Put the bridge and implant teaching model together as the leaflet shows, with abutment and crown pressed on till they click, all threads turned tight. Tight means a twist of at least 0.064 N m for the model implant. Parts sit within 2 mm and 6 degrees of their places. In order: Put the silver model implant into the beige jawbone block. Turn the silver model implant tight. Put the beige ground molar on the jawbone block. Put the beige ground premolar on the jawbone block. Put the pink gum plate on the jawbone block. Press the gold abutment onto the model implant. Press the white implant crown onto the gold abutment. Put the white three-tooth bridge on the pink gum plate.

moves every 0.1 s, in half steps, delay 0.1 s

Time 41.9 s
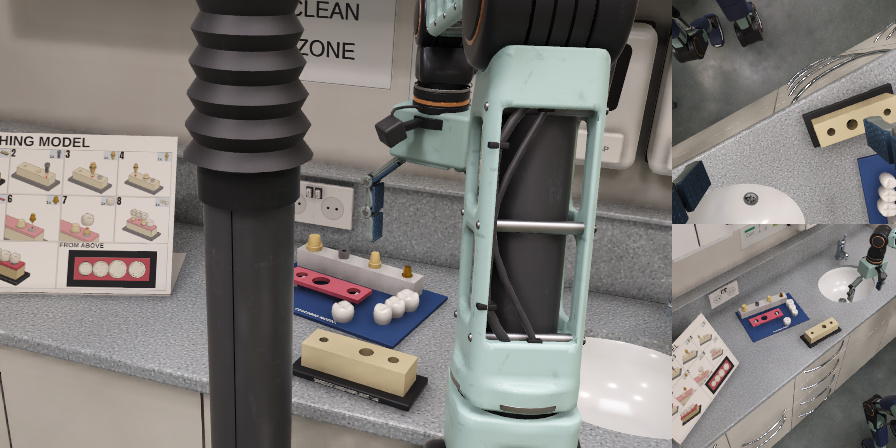C521 R529586455499600500416499554138e530504368

hold
B500501500
B501503501
B501507503
B502510504
B502514505
B503517506
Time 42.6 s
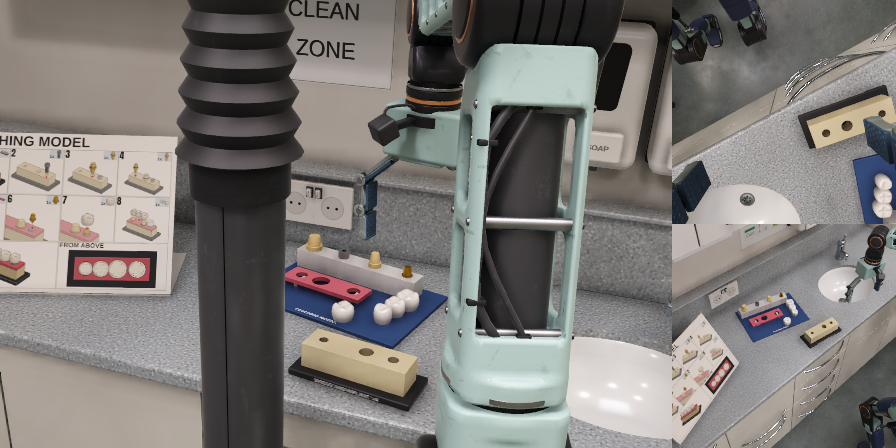C521 R527586457499600500416499554138e528504370

B503520507
B504522508
B504525509
B504528510
B505530510
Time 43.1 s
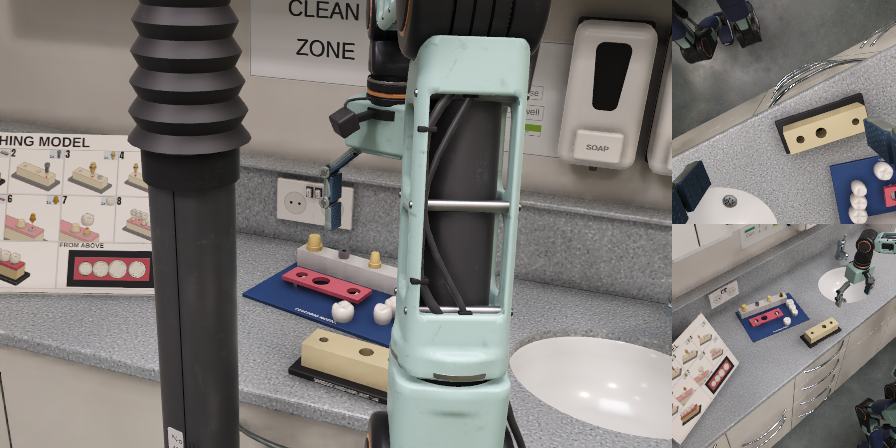C521 R513586466499600500414499551138e516504380

B505532511
B505534512
B506535513
B506536513
B506537513
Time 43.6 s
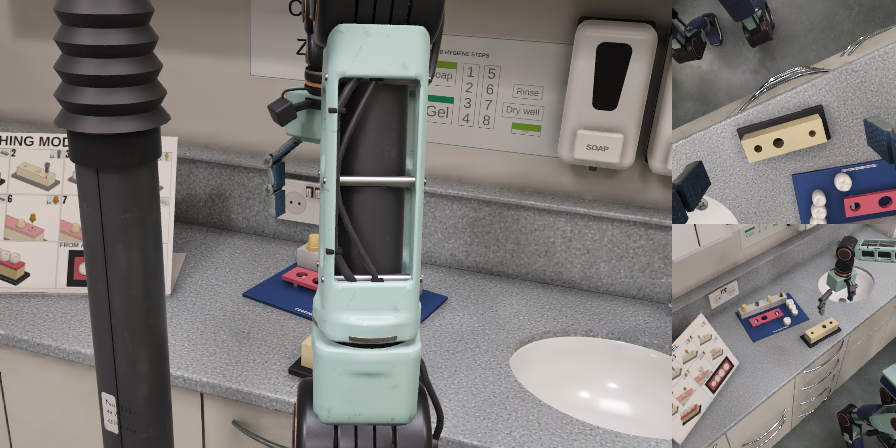C521 R496586476499600500412499547138e504504389

B506538514
B506539514
B506539514
B506539513
B506538513
